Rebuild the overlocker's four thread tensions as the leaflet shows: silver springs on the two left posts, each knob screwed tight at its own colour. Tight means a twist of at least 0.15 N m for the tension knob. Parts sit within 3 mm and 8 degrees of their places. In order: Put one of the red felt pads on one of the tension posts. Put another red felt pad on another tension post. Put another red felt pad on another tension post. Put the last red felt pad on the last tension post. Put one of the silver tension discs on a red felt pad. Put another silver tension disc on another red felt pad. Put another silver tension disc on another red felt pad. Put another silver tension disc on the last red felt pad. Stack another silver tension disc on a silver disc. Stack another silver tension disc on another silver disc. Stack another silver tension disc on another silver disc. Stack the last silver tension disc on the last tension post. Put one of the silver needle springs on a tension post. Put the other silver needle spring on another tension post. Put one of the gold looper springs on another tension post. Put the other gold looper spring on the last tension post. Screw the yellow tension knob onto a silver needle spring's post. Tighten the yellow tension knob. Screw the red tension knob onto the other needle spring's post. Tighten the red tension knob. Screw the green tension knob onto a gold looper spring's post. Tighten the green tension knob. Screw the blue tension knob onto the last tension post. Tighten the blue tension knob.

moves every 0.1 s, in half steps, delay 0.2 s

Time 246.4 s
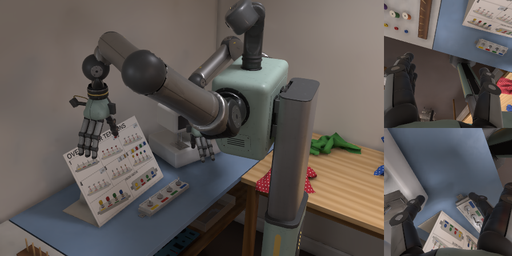C525 R514729679500600500538500408088t500443645i523602629m500548646r477602629e548628733 L434653551500600501539499592126t500576645i523426647m500426647r477426647e475577489

R568500573t500509500m500488500
R570498567t500509500m500489500
R573498564502502499500t500509500m500488500
R574500563t500509500m500488500
R576500562t500509500m500495500
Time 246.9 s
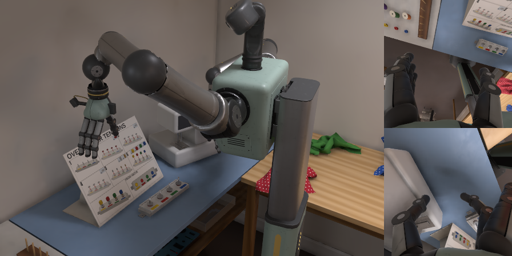C525 R532729699500600499538499407060t500454645i523602629m500531647r477602629e587630735 L434652552500600501539499592126t500576645i523426647m500426647r477426647e475577489

R575500560t500510500m500495500e603502451
R574498563t500511500m500496500e590486451
R574498567t500512500e572474455
R566498569t500513500m500498500e551474462
R557498578t500503499i500499501m500495499r500499501
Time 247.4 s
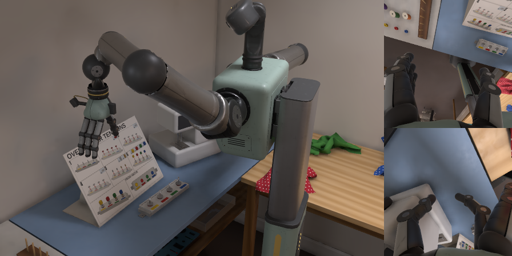C525 R552729717500600499537499407036t500467645i523602629m500521647r477602629e618632722 L434652552500600501539499592126t500576645i523426647m500426647r477426647e475577489

R549500583t500504498i500496504m500492497r500495504
R535500587t500503500i500500499m500501500r500501500
R526498591t500503500i500501499m500501500r500501499
R514500595t500505499i500500499m500497499r500498502e484506518
R508502595t500501500i500503497m500503501r500501499e469510525
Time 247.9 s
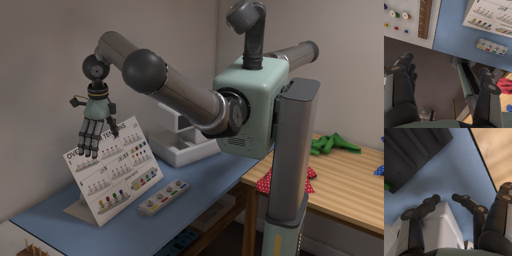C525 R565729740500600499537499407023t500476645i523600632m500516645r477601630e627627715 L434652552500600501539499592126t500576645i523426647m500426647r477426647e474577489

R503508595t500501500i500504496m500503501e459508531
R503512595502502499500i500502498e452506535
R502516593i500502498e447508537
R502520593e439510536
R503524591i500503498
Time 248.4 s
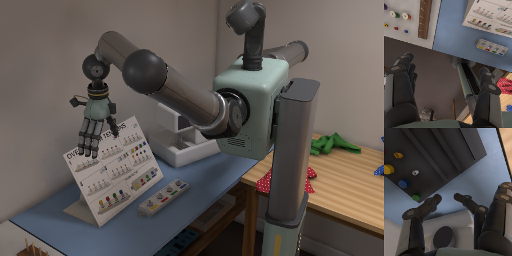C525 R567732767500600499537499407024t500478644i523598633m500519646r477602629e618629722 L434652552500600501539499592126t500576645i523426647m500426647r477426647e475577490

R504528586i500503498
R504540566i500504497
R502550543i500504496
R502544519
R502530504
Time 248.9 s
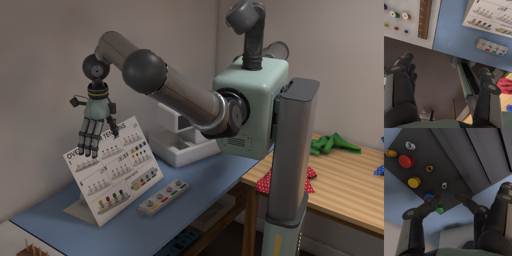C525 R567743790500600499537499407024t500478644i523600632m500520646r477602629e596633732 L434652552500600501539500592126t500576645i523426647m500426647r477426647e475577489

R503514497
hold
hold
hold
hold
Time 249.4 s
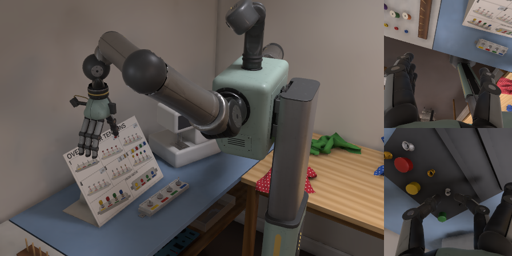C525 R567747790500600500536500407024t500478644i523602629m500520646r477602629e594635733 L435652552500600501539499592126t500576645i523426647m500426647r477426647e475577489

hold
R498496496
hold
hold
hold
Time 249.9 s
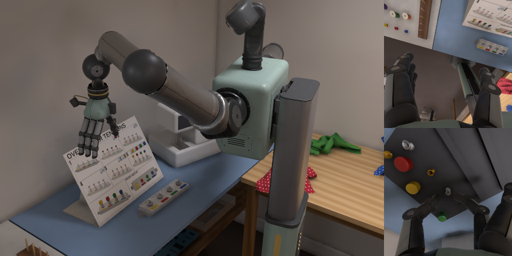C525 R567747790500600500536500407024t500478644i523602629m500520646r477602629e594635733 L434652552500600501539500592126t500576645i523426647m500426647r477426647e475577489

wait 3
R500506496
R502516495500502500500
R500522496
R498520496
R501514497
R502508499
